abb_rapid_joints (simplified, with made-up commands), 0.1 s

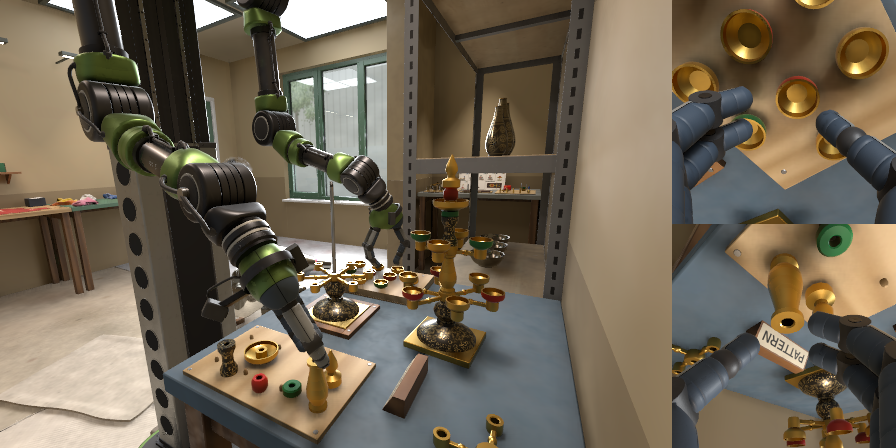R joints 9 -2 76 -2 -28 -143, 522 -251 98, 25 34 -91, -81 59 0, 32, tips 0 -25 146, 12 24 146, -12 24 147. L joints -9 -5 77 -38 -54 -106, 437 203 72, 0 -3 -100, 70 72 -2, 41, tips 0 30 145, 12 -29 147, -12 -28 146. Torso joints 829. Base. Camera 748 -556 333, -51 84 -19, 86 51 -3
T_ROB_R: MoveAbsJ [9.0,-2.2,75.8,-1.7,-27.7,-142.9], v10, fine, tool0;
T_ROB_R: g_MoveTo 31.6;
T_ROB_R: Set_thumb [0.0,-25.0,145.6];
T_ROB_R: Set_index [11.5,23.9,146.4];
T_ROB_R: Set_middle [-11.5,23.7,146.9];
T_ROB_L: MoveAbsJ [-9.4,-4.9,77.3,-38.1,-54.1,-106.4], v10, fine, tool0;
T_ROB_L: g_MoveTo 41.1;
T_ROB_L: Set_thumb [0.0,29.9,145.0];
T_ROB_L: Set_index [11.5,-28.5,146.7];
T_ROB_L: Set_middle [-11.5,-28.1,146.3];
Set_torso [828.7];
Set_base [0.0,0.0,0.0];

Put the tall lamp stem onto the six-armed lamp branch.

T_ROB_R: MoveAbsJ [9.0,-2.3,76.0,-1.6,-27.8,-143.0], v10, fine, tool0;
T_ROB_R: g_MoveTo 32.1;
T_ROB_R: Set_thumb [0.0,-25.5,145.7];
T_ROB_R: Set_index [11.5,24.2,146.5];
T_ROB_R: Set_middle [-11.5,23.9,147.1];
T_ROB_L: MoveAbsJ [-8.5,-3.6,75.3,-39.3,-52.7,-108.0], v100, fine, tool0;
T_ROB_L: Set_thumb [0.0,30.1,145.0];
T_ROB_L: Set_index [11.5,-28.4,147.0];
T_ROB_L: Set_middle [-11.5,-28.6,146.1];
Set_base [-0.1,0.0,0.0];
